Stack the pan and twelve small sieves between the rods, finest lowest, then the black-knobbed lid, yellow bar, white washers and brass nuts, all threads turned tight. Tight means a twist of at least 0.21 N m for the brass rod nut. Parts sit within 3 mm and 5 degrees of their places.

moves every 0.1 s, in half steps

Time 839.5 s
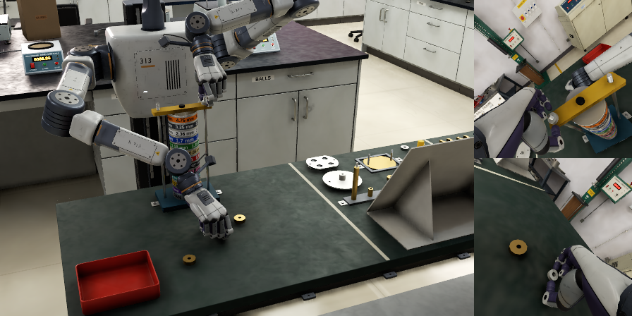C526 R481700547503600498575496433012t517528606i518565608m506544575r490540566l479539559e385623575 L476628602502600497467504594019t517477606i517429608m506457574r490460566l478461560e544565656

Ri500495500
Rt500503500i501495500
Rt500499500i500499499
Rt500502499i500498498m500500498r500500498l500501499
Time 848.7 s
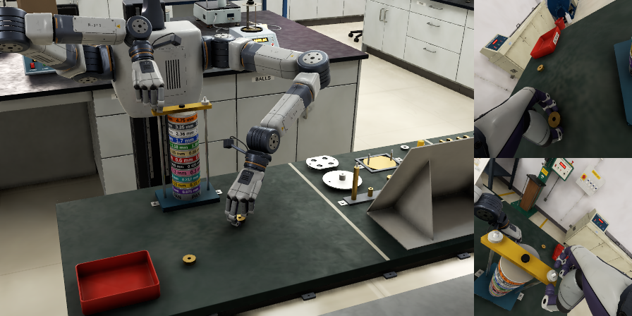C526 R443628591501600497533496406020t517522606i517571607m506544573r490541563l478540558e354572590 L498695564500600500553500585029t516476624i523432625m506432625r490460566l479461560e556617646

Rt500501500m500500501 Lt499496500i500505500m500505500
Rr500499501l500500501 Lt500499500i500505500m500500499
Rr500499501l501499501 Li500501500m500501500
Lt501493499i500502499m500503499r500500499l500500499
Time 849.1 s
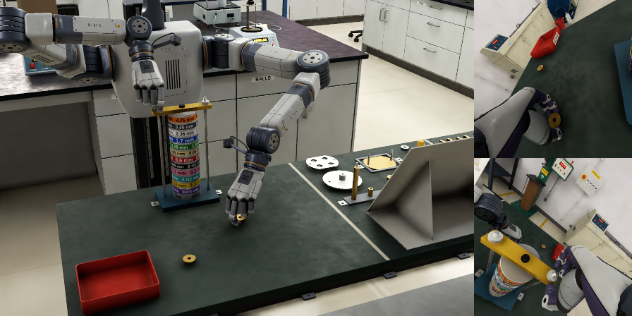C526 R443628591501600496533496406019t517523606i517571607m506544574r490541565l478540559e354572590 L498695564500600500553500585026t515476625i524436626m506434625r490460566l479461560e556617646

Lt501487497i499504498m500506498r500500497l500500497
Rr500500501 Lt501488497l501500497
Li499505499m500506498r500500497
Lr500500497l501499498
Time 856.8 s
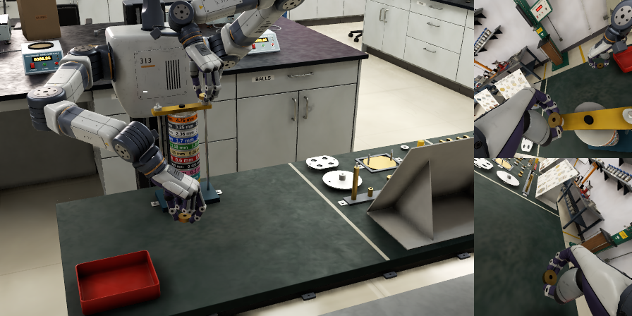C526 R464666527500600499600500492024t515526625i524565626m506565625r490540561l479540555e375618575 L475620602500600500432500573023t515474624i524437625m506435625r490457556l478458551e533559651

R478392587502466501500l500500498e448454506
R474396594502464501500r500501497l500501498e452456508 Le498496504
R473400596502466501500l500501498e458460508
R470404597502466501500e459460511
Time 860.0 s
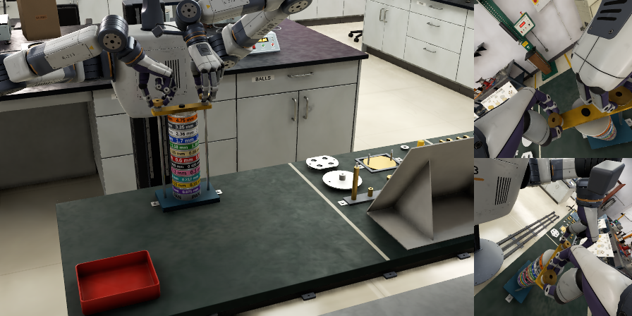C526 R444620591500600500591500542023t514527624i524565625m506564625r490543556l478542551e346598583 L474620602500600501459499591023t514473624i524437625m506435626r490457556l478458551e542563655

R501500498500592500500 L498500499499618502500
R499500497500588500500 L497500501497616501500
R499500497500582500500 L498500499499610502500e557580525
R499500497501580498500t504514496 L498500499499604502500
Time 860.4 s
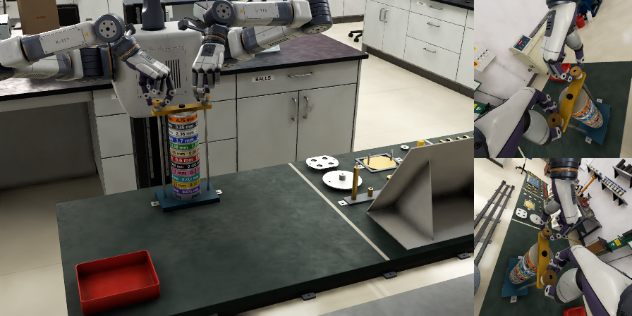C526 R444620591499600500598501480023t515526624i524565625m506564625r490543556l478542551e340590589 L474620602501600501539499592023t514474624i524437625m506435626r490457556l478458551e557581662

R499500497499580497500e510448516 L498500499499604502500
R499500497500580500500 L498500499500604500500
R499500497500582500500 L498500499500606500500
R499500497500584500500 L498500499502610501500e478544436
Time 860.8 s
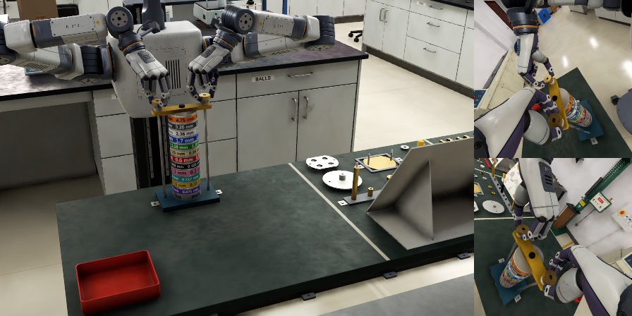C526 R444620591500600500570500429023t515526624i524565625m506563625r490543556l478542551e344580591 L474620602501600500591499540023t515474624i524438625m506436625r490457556l478458551e560593657

R499500497500588500500 L500500500502616501500
R499500497502592501500e581430511 L499500502502618501500e450526415
R498500499502594501500 L497500501500622500500
R500500500499580502500t502510498i499496499m500498499 L498500499500606500500t500490498i499503499m500504499
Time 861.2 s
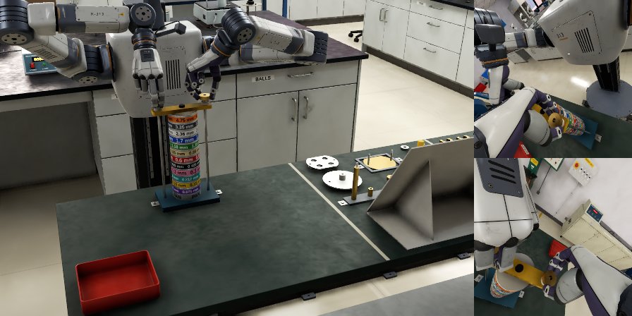C526 R443620591501600500513500401023t515525624i524564625m506563625r490543556l478542551e359566593 L475620603500600499591500459023t515474624i524437625m506436625r490457556l478458551e551600641

R502500501499544502500t501503500i500499500m500499500 L499500497501560498500t500498500i500501500m500501500e459502456
R501500503501510503500t501499500i500502500m500502500 L499500497502514496500t499501500i500499500m500498500
R501500503502492501500t502497500i500504500m500504500 L499500497502492496500t498503500i500497500m500496500
R502502501502474501500t501494500i500508500m500509500r500499501l500500501 L499502497501476498500t498506500i500492500m500492500r500501501l500500501
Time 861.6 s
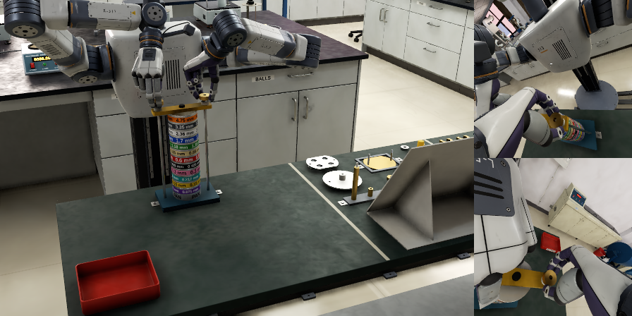C526 R443620591500600500497500400028t515523624i524567625m506565625r490543556l478542551e364563594 L474620602500600500579500439027t516477625i524435626m506434626r490457556l478458551e546600636

R500502500502436501500i500508500m500509500r500498504l501499504e439534492 L501502498501438498500t498507500i500490500m500492500r500502504l501502503
R499500502500402500500t500498500i500505500l501497504 L502500501501402498500t499503500l501503504
R496498503500386500500m500502500r500499507l500499504 L501498503498384499500t500499500i500497500r500502506l500501503e560476587
R497500501500384500500t500501500r500499505l500500502 L499498502498384499500r500501504l500501502
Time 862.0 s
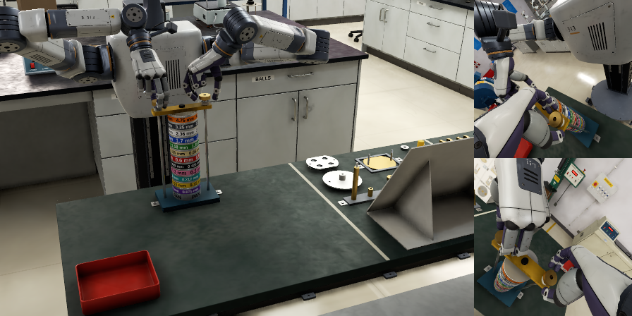C526 R443620591499600500554501416040t515519624i524574625m506574625r490541560l478539555e349574591 L475620602501600500600499495041t515481625i524426626m506426626r490459560l478460555e556598648

R499500497499390497500r500500504l501500502 L500500500500390500500i500501500r500500504l500500502e534458577
R499500497499396497500r500500502l501500502 L500500500499396502500r500500503
R500500500501398498500r500500502e481558489 L500500500497398501500l500500502
R500500500501400498500l500500502 L499500502498400499500r500500502
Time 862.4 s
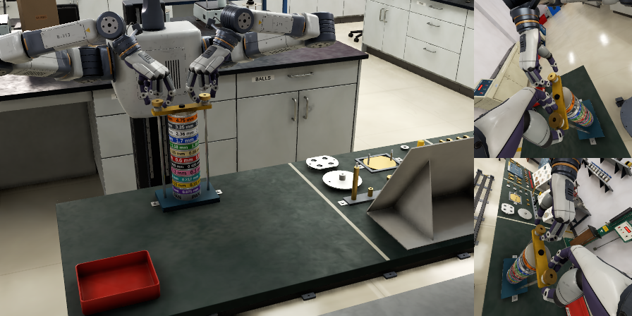C526 R443621591499600500597501478039t515520625i524574625m506574625r490541565l479540557e339589589 L474620602500600500575499566039t515480625i524426626m506426626r490460565l478461557e560588661

R501500498501398498500 L499498502500398500500l500500502
R501500498500396500500 L500500500500396500500r500500501e463426498
R501500498502392501500l500500501 L501500498500394500500
R500502500502388501500e581530462 L501500498498388499500l501500501
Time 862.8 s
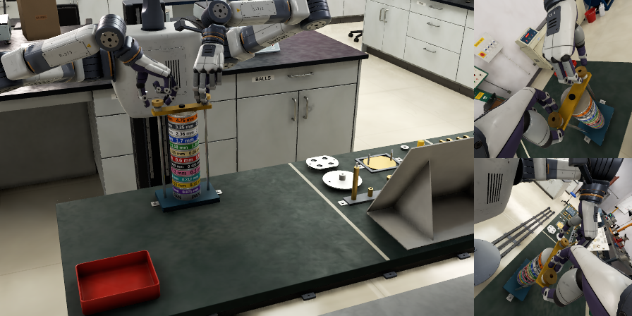C526 R443620591500600500586500551039t515520625i524574625m506574625r490540566l478540559e348599583 L474620602500600501510499599039t515480625i524426626m506426626r490460566l478461559e554574662

R500502500500386500500t500505500i500495500m500496500 L500498500499384497500t500494500i500506500m500506500
R500502500500382500500e603510470 L498498499501382498500e394416453
R500500500500404500500t500505500i500495500m500495500 L498500499501404498500t500494500i500506500m500506500
R502500501499448502500t500505500i500495500m500495500 L500500500499448497500t500494500i500506500m500506500
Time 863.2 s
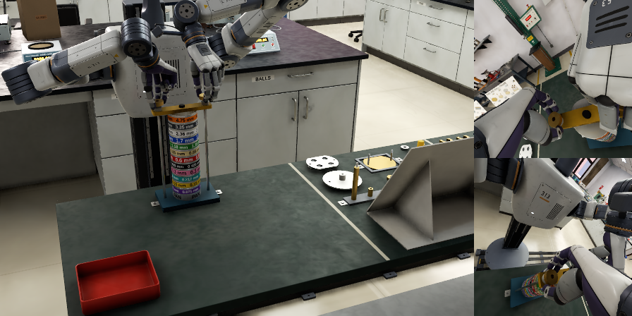C526 R443620591501600501525499597030t515524625i524569625m506570625r490540566l478540559e367602577 L474620602500600500437500577028t515475625i524432626m506431626r490460566l479461559e535558653

R502500501t500504500i500495500 Lt500499500i500506500m500506500
R500500500499498502500t500501500i500499500m500501500 L501500503500498500500i500504499m500501499
Rt500505498i499498499m500498499 L500500500t500492498i499503499m500503498r500500499
Rt500511497i499496498m500496498r500500497l501500498 Lt501486496i499505498m500506497r500500497l500500498
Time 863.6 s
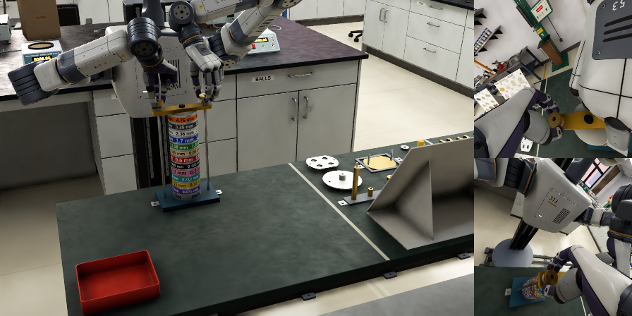C526 R443620591500600500518500598027t516526625i524568626m506568625r490540566l478540559e369602576 L475620602500600499432500573026t515475625i524435626m506433626r490460566l479461559e533557652

R500500500500522500500t501514496i499493498m500493498 L499500502503522499500t501482495i498507498m499508497
R502500501500568500500r500500497l501501497 L499500502502568501500r500500497l501500497
R502498501499604502500i499493499r500500497e406486523 L500500500502604501500r500500497e593564543
R502498501500618500500l500500498 L502500501499618502500t501485496i499508498r500500497l501499498
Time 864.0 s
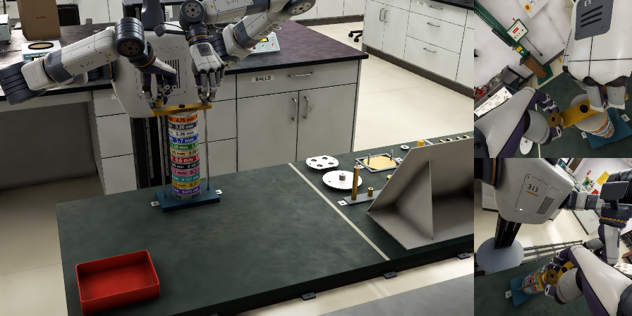C526 R443621591499600500557500582024t515528624i524567625m507567625r490540562l479540556e358601579 L474620602500600501468499595023t515473624i523435625m505434625r490460562l479461556e544564657

R500498500499616497500r500500497l500500498e403472539 L502498501499616502500r500500497l500500498
R501498498501610498500l500500498 L500500500499610502500
R501498498500606500500r500501497l500501498 L500500500499606502500t500484496r500500497l500500498
R501498498500604500500e458452535 L501500498499604502500e531566504
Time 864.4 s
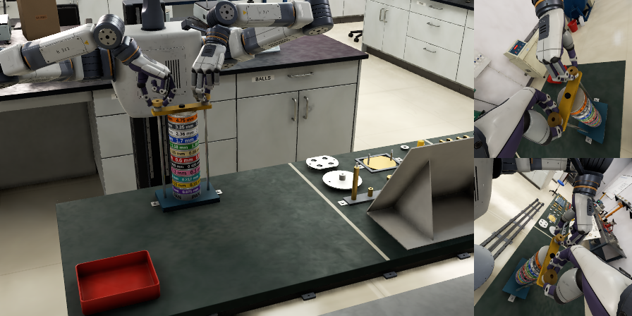C526 R443621591499600500599501515024t516527624i524566625m507567625r490541559l478541554e342595586 L474620602500600500546499589023t515473625i524435625m505434625r491460559l479460554e559582663

R500498500501600498500r500501498l500501498 L501500498500600500500t500485496i499506498m501507498r500499498l500499498
R500498500501600498500 L501498498500600500500t500484496i499507498l500499498
R501498498500602500500 L499500497502602501500r499499499
R503498499500606500500i499493498r500501499l500500499e548420510 L499500497502606501500r499499499l500499499e476540435
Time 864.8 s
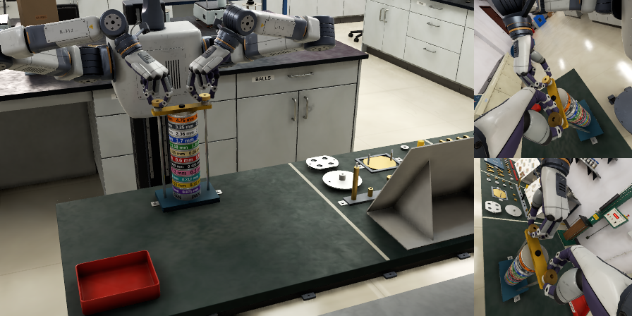C526 R443621592500600500584501445024t515527624i524566626m507567625r490541557l478542552e341583591 L475620602501600500593499535024t515474625i524436625m507434625r490459557l479459552e560593657

R501498498500610500500 L499498497500610500500
R501498498500614500500e592412512 L499498497500614500500e448524415
R501498498500618500500 L497500496502620501500r500499499
R499498497500600500500t501508498i499497499m500497499 L496498498502602501500t499490498i499504499m500504499e437508425
